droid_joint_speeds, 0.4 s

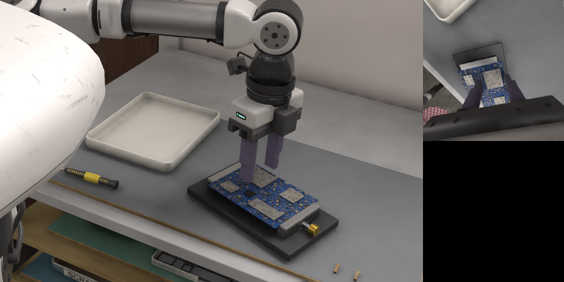R joints -34 110 80 108 68 93 34, 658 -181 65, 0 0 -100, 94 -34 0, 47. Torso joints 547. Camera -69 -409 562, 79 34 -52, 43 -90 7

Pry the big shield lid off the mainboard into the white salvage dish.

[0.00, -0.03, 0.04, 0.03, 0.04, -0.04, -0.01, 0.57, 0.000]
